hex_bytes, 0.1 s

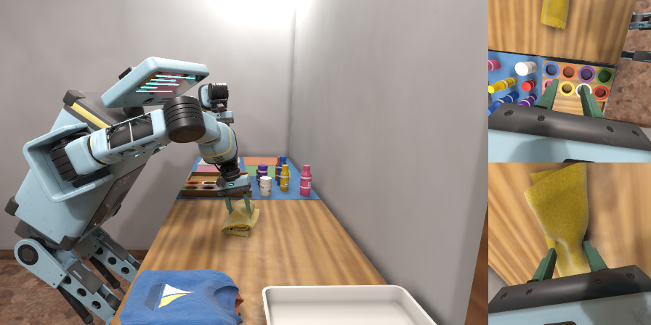R -7 419 1085, 25 97 -4, -96 25 14, 52. L -90 215 1359, 9 98 -15, -99 11 8, 42. Base. Camera 455, 0 22 98, 100 -2 0

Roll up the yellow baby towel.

7FC7F47F88008008007D48008008008008008009D6800800800
